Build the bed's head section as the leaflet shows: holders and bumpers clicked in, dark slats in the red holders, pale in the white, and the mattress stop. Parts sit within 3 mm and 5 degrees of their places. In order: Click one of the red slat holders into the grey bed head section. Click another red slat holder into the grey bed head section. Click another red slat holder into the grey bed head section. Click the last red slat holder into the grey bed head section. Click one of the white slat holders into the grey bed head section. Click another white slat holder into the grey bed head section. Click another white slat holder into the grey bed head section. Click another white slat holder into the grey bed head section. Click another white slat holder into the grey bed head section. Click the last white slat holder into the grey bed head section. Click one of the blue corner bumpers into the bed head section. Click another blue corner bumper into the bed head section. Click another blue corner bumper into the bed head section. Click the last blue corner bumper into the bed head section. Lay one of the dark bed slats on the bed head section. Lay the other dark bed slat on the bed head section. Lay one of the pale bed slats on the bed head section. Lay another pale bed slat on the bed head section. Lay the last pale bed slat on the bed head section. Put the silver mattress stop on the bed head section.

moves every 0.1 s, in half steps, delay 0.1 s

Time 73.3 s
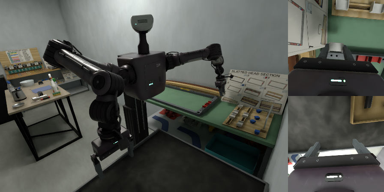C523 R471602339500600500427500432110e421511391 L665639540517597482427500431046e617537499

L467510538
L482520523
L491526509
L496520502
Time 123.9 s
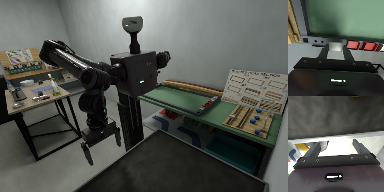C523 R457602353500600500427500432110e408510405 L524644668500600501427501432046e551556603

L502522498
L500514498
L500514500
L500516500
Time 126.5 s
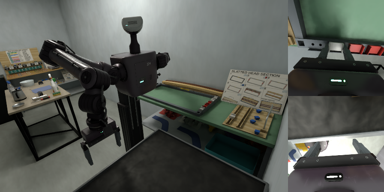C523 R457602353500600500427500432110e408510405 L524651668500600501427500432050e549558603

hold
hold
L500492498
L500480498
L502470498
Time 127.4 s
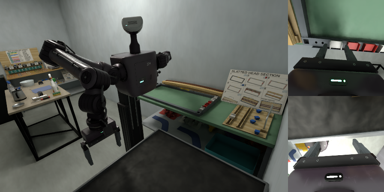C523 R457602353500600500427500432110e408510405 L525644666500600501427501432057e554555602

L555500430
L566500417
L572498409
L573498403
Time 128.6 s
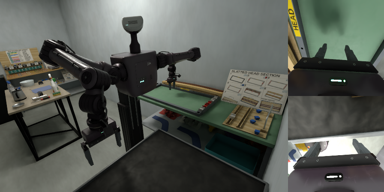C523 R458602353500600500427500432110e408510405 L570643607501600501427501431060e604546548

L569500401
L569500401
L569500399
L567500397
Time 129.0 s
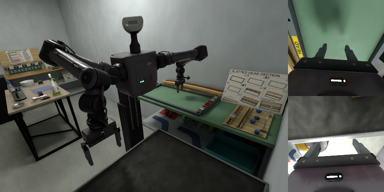C523 R458602353500600500427500432110e408510405 L586643584500600501427501431060e605541522

L565500397
L567500399
L567498399
L565498397
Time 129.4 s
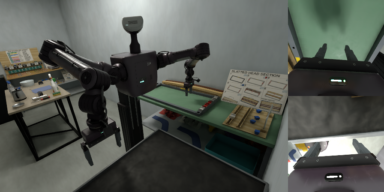C523 R457602353500600500427500432110e408510405 L601643561500600501427501431060e597535499

L565500397498500500500
L565500397e459480455
L565500397e463482463
L565498397e468488468
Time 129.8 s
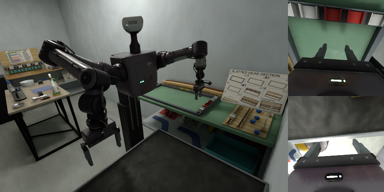C523 R457602353500600500427500432110e408510405 L616643537500600500427500431060e587530485

L563500395e476494478
L563500395
L563498395
L561500395
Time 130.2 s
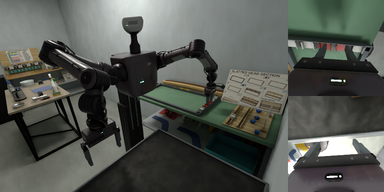C523 R457602352500600500427500432110e408510405 L630643513500600500427500431060e582528479

L561500395
L559500400e510526499
L557498402e512542497
L548500414e516548501
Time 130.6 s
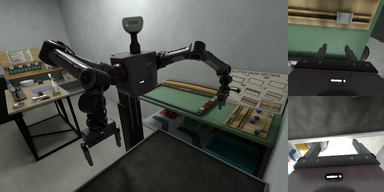C523 R457602352500600500427500432110e408510405 L644643489500600501427500431060e582532478

L535502435e516542505
L523508456e517536509
L514516477498498500500
L505518492
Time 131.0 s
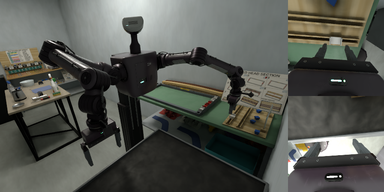C523 R457602352500600500427500432110e408511405 L652644473500600501427500431060e585540479

L502516498
L500510502e502518498
hold
hold
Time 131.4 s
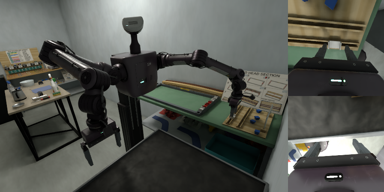C523 R457602353500600500427500432110e408511405 L653648472500600500428500431060e586544479

hold
L498502504
L501508508
L503516510
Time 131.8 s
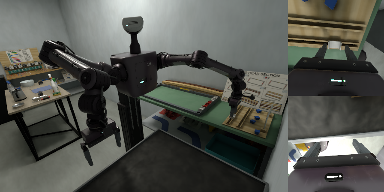C523 R457602353500600500427500432110e408511405 L653648472500600500428500431060e586544479

L503522508
L500522506500500500460
L498514502500500500460
L498506502500500498460
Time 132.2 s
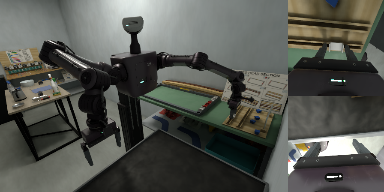C523 R457602353500600500427500432110e408511405 L654653473499600500428500431060e587547480

hold
L498498502500500500460
L498498502500500500490
L498500502500500500490
L500498502500500500490
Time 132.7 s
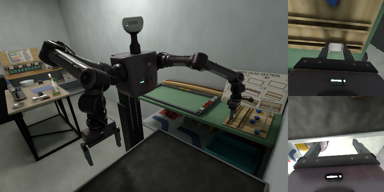C523 R457602353500600500427500432110e408511405 L654653473500600500428500431046e587548480

hold
hold
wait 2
L498490502
L498476502
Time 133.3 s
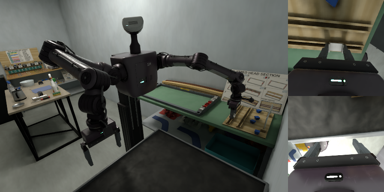C523 R457602353500600500427500432110e408511405 L654653473500600500428500431046e587548480

L498456502
L496444506
L489446519
L480460533
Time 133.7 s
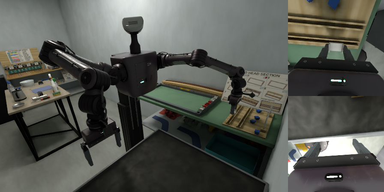C523 R457602352500600500427500432110e408511405 L653643474500600500428500431046e585542479

L470478554
L459492571
L450498590
L441500602e487490491
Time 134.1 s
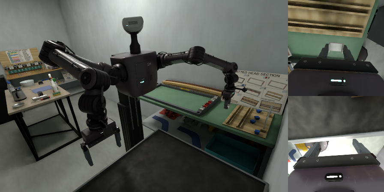C523 R457602352500600500427500432110e408511405 L646639487501600500428500431046e580537475

L438500609500502502500
L440498609
L440500609
L440500609
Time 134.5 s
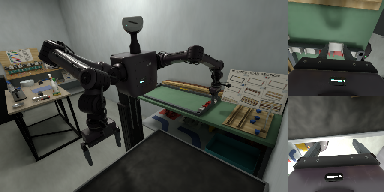C523 R457602353500600500427500432110e408510405 L631639513500600500427500431046e578536474

L438500609
L440500609e530506526
L440500609
L440500609
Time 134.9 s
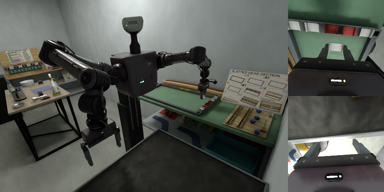C523 R457602353500600500427500432110e408511405 L617639537500600500427500431046e585538480

L440500609
L437500607
L438500609e550492581
L440500609e549486597
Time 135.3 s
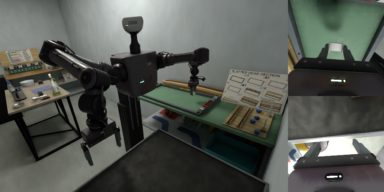C523 R457602353500600500427500432110e408510405 L605639558500600500427500431046e594541490

L438500609e543504601
L438498609e534500610
L439500607e524496615
L437500607e514506617
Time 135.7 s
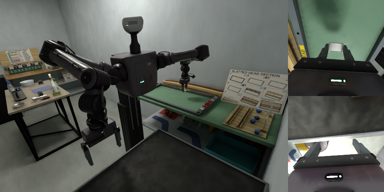C523 R457602353500600500427500432110e408510405 L590639585500600500427500431046e605540521

L437498607e503500620
L439498607e492500617
L437500607e482514616
L438500609502502500500e476520608
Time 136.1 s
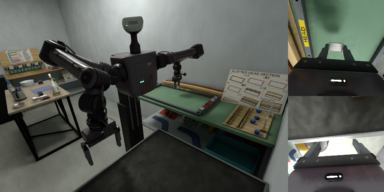C523 R457602353500600500427500432110e408510405 L578639606500600500427500431046e605540541

L440498609e465512605
L437498607e455518603
L435500605
L437498607
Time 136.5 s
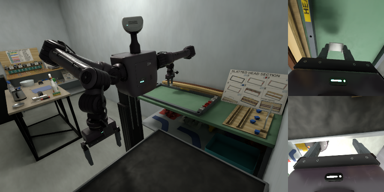C523 R457602353500600500427500432110e408510405 L564639630499600500427500432046e597544566

L437498607
L437500607
L439500605
L441500600
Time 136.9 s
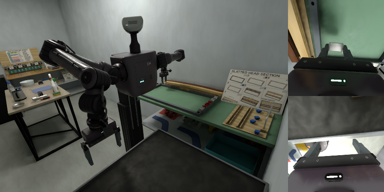C523 R458602353500600500427500432110e408510405 L551639654499600500427499432046e581552587

L448500588e390510564
L457500573e389498552
L468496560e391496540
L479502540e406504525
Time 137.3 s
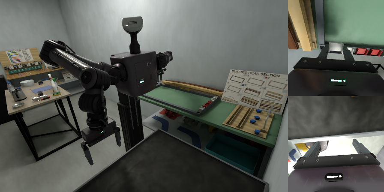C523 R457602353500600500427500432110e408510405 L540639672499600500427499432046e556555601

L488512523500502498500e417510516
L492510523e416512508
L492506523502500500500e442512502
L493514515e474512498
